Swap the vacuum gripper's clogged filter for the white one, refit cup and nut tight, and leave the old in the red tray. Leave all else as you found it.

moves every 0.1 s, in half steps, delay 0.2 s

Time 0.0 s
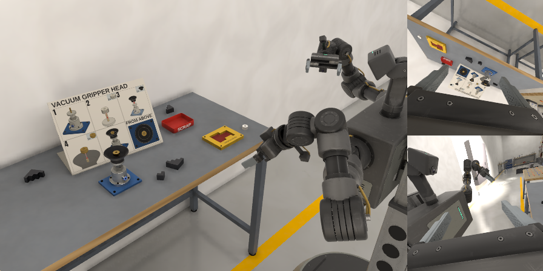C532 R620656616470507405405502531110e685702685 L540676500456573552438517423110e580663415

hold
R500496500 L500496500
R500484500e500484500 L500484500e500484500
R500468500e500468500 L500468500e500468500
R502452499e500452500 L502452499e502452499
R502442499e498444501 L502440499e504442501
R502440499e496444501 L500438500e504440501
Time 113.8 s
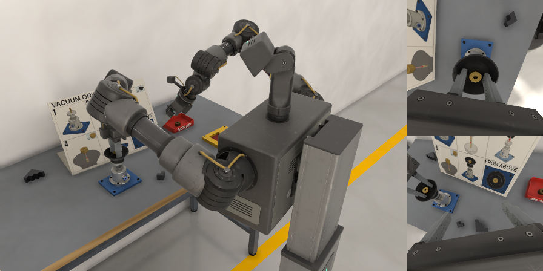C532 R463692584440578518529500596110e539621617 L419711550500600500567500426035e435627492

hold
hold
L499500498500500500478
hold
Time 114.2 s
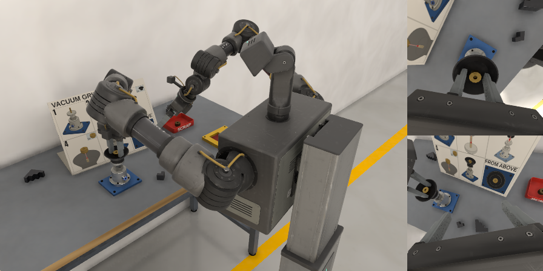C532 R463692584440578518529500596110e539621617 L420711550500600500585500447035e435628492

hold
hold
hold
hold
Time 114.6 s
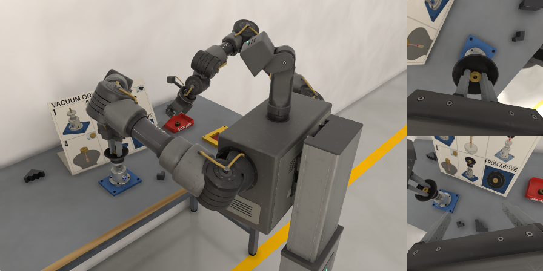C532 R463692584440578518529500596110e539621617 L419711550500600500585500447022e435628491

L500500500500546500500
L500500500500594500500
L500500500500624500500
L500500500500628500500e518470505
L500500500500628500500e514478504
L500500500500628500500
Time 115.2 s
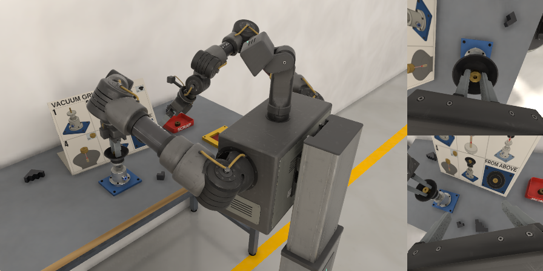C532 R463692583440578518529500596110e539621617 L419711550500600500551500414022e436625492

L500500500500628500500e503494501
L500500500501628502500e501498502
L500500500501628502500e496506501
L500500500501630502500e500502500
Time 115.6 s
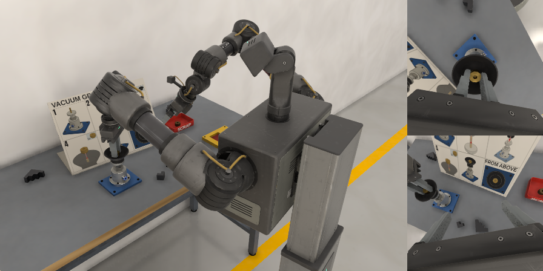C532 R463692584440578518529500596110e539621617 L419711550501600500472500404022e438622492

L500500500500628500500e500502500
L500500500500630500500e500500500
L499500498500628500500e498502501
L499500498500628500500e500500500
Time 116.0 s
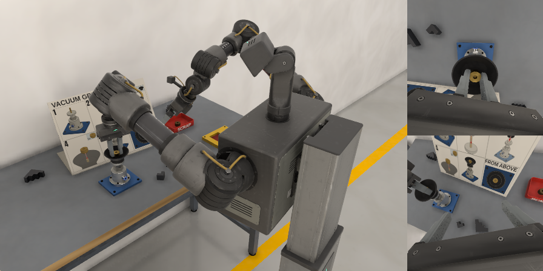C532 R463692584440578518529500596110e539621617 L419711550500600500410500457022e438622492

L499500498500628500500e500500500
L499500498500628500500e500500500
L499500498500630500500e498502501
L499500498500620500500
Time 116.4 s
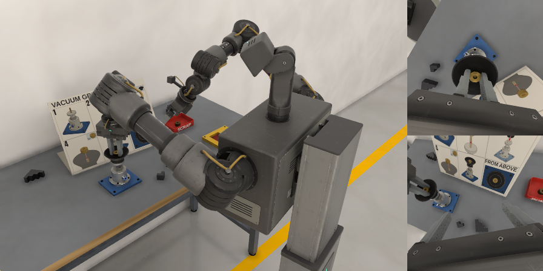C532 R463692584440578518529500596110e539621617 L420711550500600500407500538022e438622492

L498500501500582500500e503498501
L498500501500540500500
hold
hold
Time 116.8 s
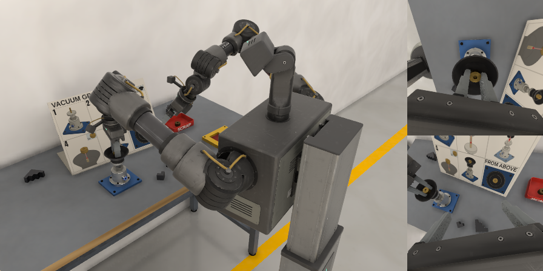C532 R463692584440578518529500596110e539621617 L420712550500600500456500590022e438622492

hold
L500500500501502502515
L500500500501502502513
hold
L500500500500502500500
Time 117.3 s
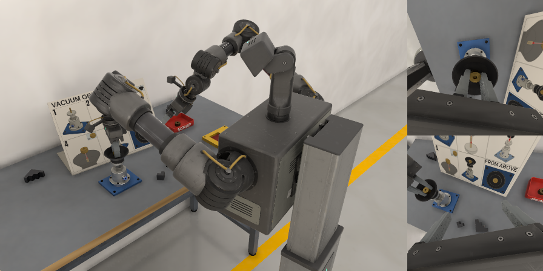C532 R463692584440578518529500596110e539621617 L420712550500600500460500592022e438622492

L500488500500500500540
L500466500500500500540
L498452501504494505540
L492452502511484513540
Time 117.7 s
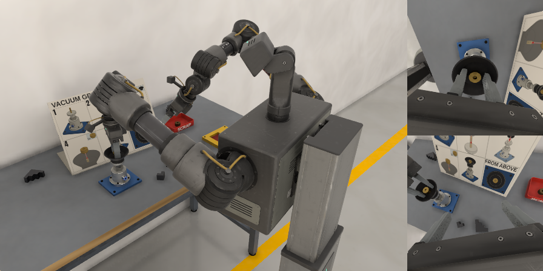C532 R463692584440578518529500596110e539621617 L419711550500600500461500592035e438622492

L484460503518476517536
L473464502521472521500
L463466501523470520500
L453470502525468519500
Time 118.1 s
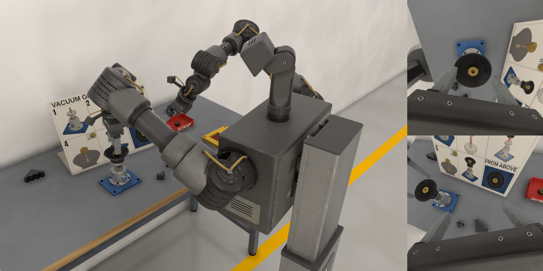C532 R463692584440578518529500596110e539621617 L418703551493600505454492588083e438616488

L440472504527468519500
L432476503527470519500
L418480501529472518500
L408484500531472518500
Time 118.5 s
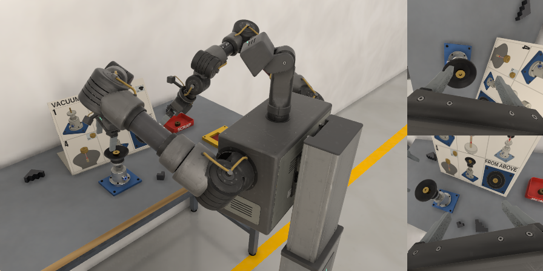C532 R463692584440578518529500596110e539621617 L410697551478596518439472574090e434614480

L403488497530472516500
L403490499532472515500
L410492499532474515500
L416492499533476513500
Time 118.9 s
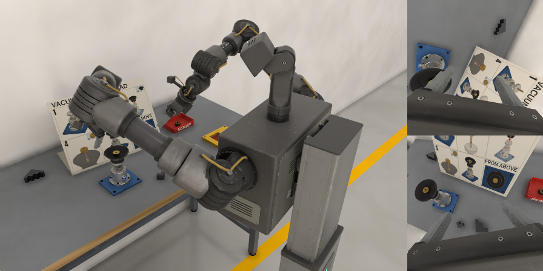C532 R463692583440578518529500596110e539621617 L393694551463588530431452555090e430617472

L430492499528480510500
L448494500523484507500
L466496500514490506500
L485498500508496504500
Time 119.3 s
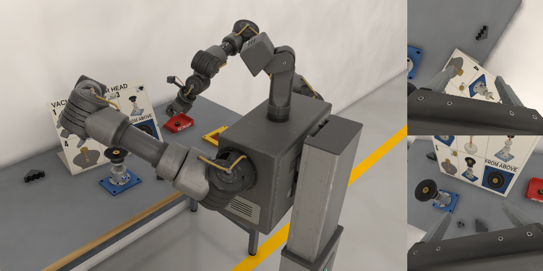C532 R463692584440578518529500596110e539621617 L377692551451578540428438532090e425622465

hold
hold
hold
L500500500
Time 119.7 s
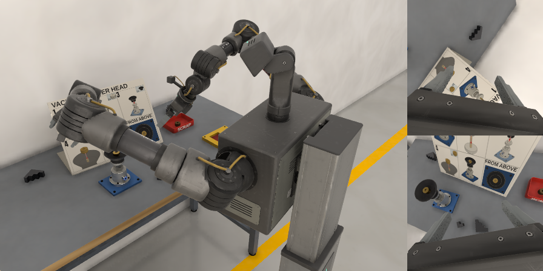C532 R463692584440578518529500596110e539621617 L373692551447573543429434525090e423624464

hold
hold
hold
hold
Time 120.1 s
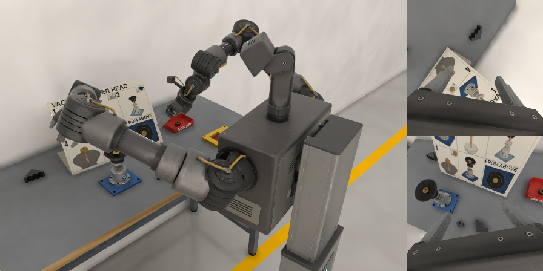C532 R463692584440578518529500596110e539621617 L373692551447573543429434525090e423624464

hold
hold
hold
hold
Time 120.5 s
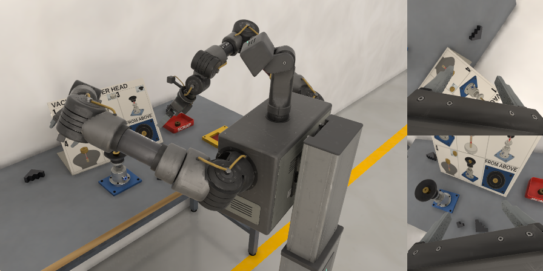C532 R463692584440578518529500596110e539621617 L373692551447573543429434525090e423624464

done
